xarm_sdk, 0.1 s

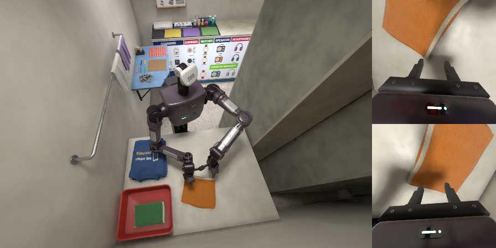R 501 -171 91, 24 -8 -97, 96 -9 24, 54. L 522 12 93, 25 -8 -97, -96 10 -25, 54. Base. Camera 653 -254 1212, -48 21 -85, 43 90 -2
right.set_servo_cartesian([501.4, -170.7, 91.2, 165.8, 3.0, 83.6])
right.set_gripper_position(418)
left.set_servo_cartesian([522.4, 12.0, 92.7, -165.3, -2.9, -96.4])
left.set_gripper_position(415)
base.move(0.0, 0.0, 0.0)

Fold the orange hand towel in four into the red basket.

right.set_servo_cartesian([525.1, -180.2, 95.3, 168.1, 3.4, 90.3])
left.set_servo_cartesian([520.4, 6.2, 94.9, -168.3, -3.2, -89.7])
base.move(-0.1, 0.0, 0.0)
